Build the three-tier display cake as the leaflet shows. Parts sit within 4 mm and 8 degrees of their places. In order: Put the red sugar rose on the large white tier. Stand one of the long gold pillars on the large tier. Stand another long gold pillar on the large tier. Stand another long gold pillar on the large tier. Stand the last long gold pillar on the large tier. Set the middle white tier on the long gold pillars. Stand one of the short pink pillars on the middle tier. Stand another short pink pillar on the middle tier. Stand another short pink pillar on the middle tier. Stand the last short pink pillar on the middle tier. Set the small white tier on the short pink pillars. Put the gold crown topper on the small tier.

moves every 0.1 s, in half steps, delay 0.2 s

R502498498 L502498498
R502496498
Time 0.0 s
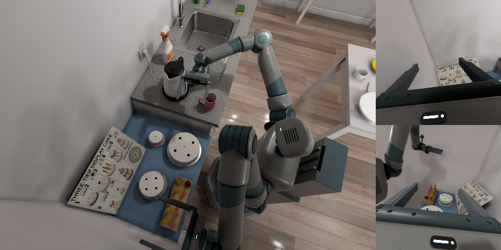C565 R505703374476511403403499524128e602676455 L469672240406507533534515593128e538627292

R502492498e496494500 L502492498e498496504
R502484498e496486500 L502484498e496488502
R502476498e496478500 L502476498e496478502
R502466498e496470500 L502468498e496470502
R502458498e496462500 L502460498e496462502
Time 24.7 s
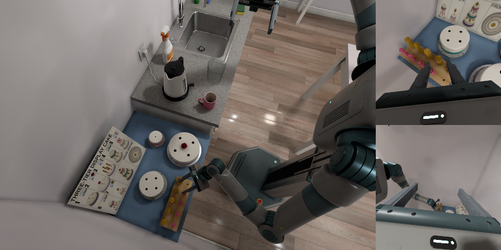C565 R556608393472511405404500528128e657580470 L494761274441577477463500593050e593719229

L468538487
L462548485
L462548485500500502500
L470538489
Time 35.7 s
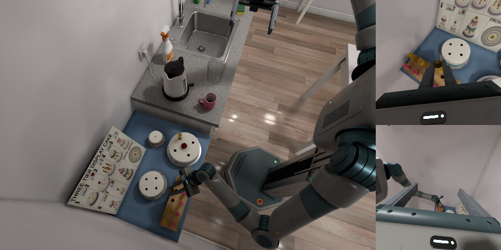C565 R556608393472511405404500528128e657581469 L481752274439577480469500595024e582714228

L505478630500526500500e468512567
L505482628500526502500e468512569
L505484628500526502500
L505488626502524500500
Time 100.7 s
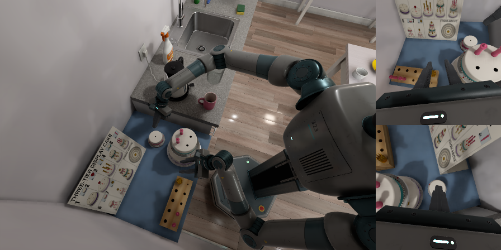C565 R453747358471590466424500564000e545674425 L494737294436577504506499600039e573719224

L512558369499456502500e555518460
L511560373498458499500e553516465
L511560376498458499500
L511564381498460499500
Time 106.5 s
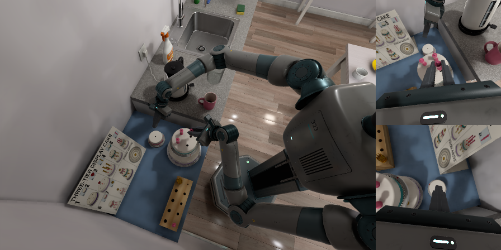C565 R453747359471590466424500564000e545674425 L506723342448577537558500581018e561711244

hold
hold
L500508497
L500518497
L500530497
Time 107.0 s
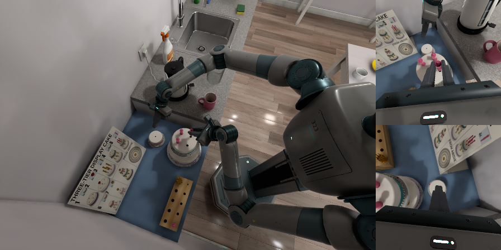C565 R453747358471590466424500564000e545674425 L506723342448577538559500581018e561711244

L500534497
L502540497
L502542497
L502538497e518514494
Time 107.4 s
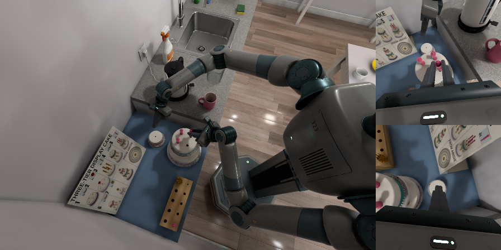C565 R453747358471590466424500564000e545674425 L506728342448577538559500581018e562712243

L501530498
L501518498
hold
hold
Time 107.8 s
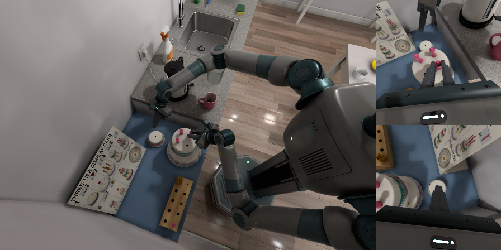C565 R454747358471590466424500564000e545674425 L506735342448577538559500581018e565714241

hold
L504498498500500500522
hold
hold
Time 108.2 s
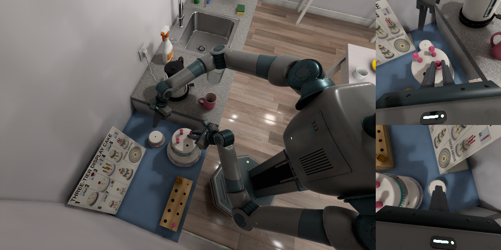C565 R453747359471590466424500564000e545674425 L506736342448577538559500581030e565715241

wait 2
L505490497
L508480493
L514460488
L519446479502498501500
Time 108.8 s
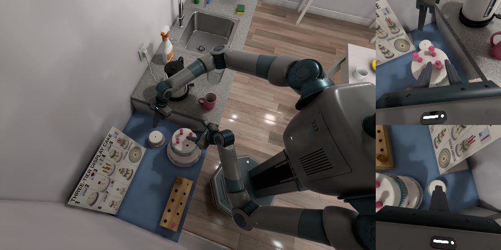C565 R453747358471590466424500564000e545674425 L506735342448577538559500581040e565715241

L513448452500484503500
L504464421500470503500e515510481
L494490395500460503500e529520470
L485510381500456503500e538526459
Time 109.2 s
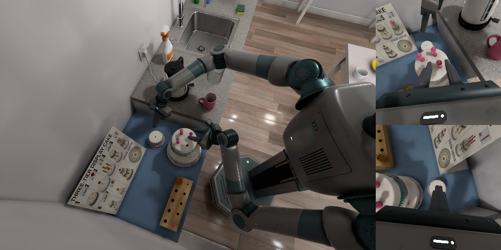C565 R453747359471590466423500564000e545674425 L508728339447576537557500582040e564714240

L481524375499454504500
L480532371499452504500
L480538371499452504500
L480542371499452504500e545520454
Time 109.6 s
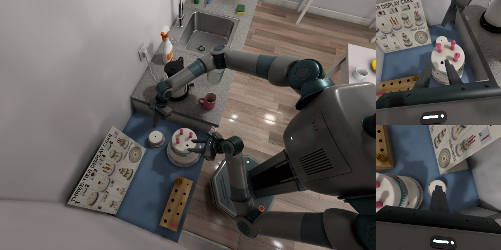C565 R454747358471590466423500564000e545674425 L506728320439575523536501593040e570718233

L480544371499452504500e546520455
L481544370499452504500e546518458
L482546368499452504500e542516460
L482548368499454504500e538512461
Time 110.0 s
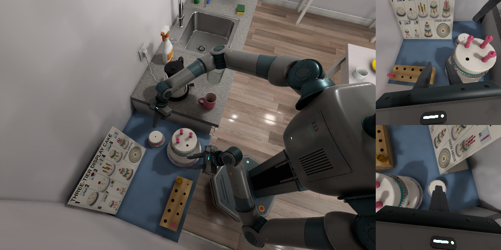C565 R453747358471590466424500564000e545674425 L502735299433574505509501600040e578722225

L480548367499454504500e536510465
L481548370499454504500
L482550371499452504500
L486550374499454504500
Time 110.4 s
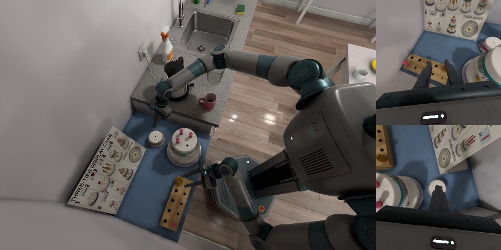C565 R454747358471590466424500564000e545674425 L498744277432573487482501598040e585724217

L486552376499454504500
L485552378499456504500
L486556382499456504500
L487556390499460504500
